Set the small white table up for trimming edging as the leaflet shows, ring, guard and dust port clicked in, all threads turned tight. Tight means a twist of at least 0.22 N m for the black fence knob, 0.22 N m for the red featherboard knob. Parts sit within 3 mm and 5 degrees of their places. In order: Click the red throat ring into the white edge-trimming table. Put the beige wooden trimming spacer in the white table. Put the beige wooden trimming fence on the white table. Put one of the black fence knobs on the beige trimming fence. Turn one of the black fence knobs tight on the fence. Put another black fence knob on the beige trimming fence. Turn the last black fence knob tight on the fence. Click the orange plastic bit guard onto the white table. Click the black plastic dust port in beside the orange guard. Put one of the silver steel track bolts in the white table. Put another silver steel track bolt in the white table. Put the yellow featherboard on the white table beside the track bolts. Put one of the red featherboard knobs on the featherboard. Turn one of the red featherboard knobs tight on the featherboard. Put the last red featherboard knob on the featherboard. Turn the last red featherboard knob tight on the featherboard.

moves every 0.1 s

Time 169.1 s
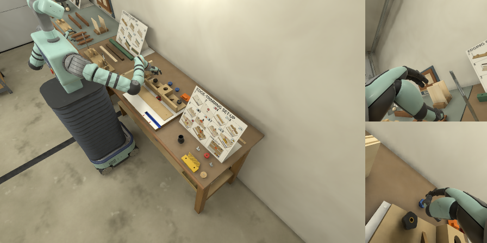C552 R455770566500600500592500538000t528566579i524593601m505534554e433720482 L269754685551561561499571429061t512497604i518424605m504424605e235742571

R500499497499488500500e504491491
R500499495499484500500
R500499495499483501500
R499500495498482501500
R500500495498482501500
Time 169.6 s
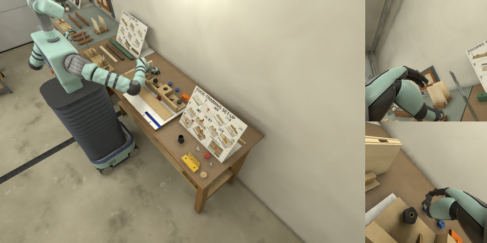C552 R455770564500600497578502563000t528565580i524593601m505534554e434715477 L269754685551561561499571429061t512497604i518424605m504424605e235742571

R500499495499482501500
R500499495499482501500
R500500495499483501500
R500500495498483501500
R500500495498482501500
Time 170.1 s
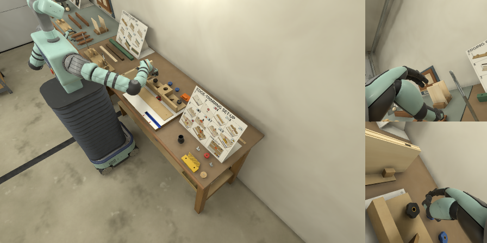C552 R455771562500600493549506587000t528565580i524593601m505534554e435711473 L269754685551561561499571429061t512497604i518424605m504424605e235742571

R499500495498482502500
R500499495498482501500
R500499495499482501500
R500499495499482501500
R500499496499482501500
